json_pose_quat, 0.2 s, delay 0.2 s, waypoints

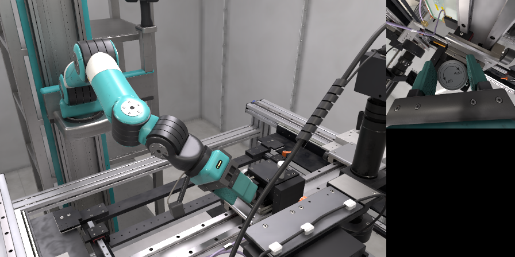R 914 17 1284, 50 59 -63, -78 0 -62, 52. Camera 1342 -365 1726, -75 48 -46, 54 84 -1
{"arm": {"position": [0.914, 0.017, 1.284], "rotation": [0.429, -0.708, 0.561, -0.012], "gripper": 0.052}}

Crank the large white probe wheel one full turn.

{"arm": {"position": [0.914, 0.019, 1.286], "rotation": [0.374, -0.705, 0.601, 0.042], "gripper": 0.046}}
